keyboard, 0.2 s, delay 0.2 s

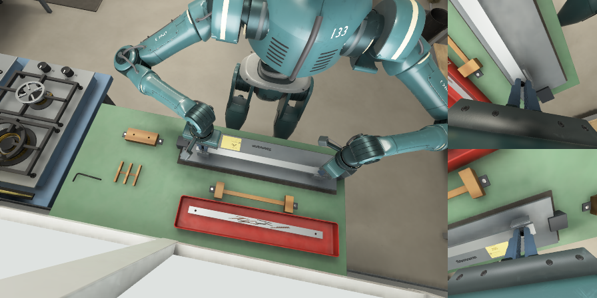R -32 676 261, 0 100 1, -96 0 27, 9. L 391 675 181, -1 100 -1, 81 1 59, 9. Base. Camera 770, 6 93 35, 100 -6 0

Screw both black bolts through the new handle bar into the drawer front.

R> e26 x9 L> e25 x9
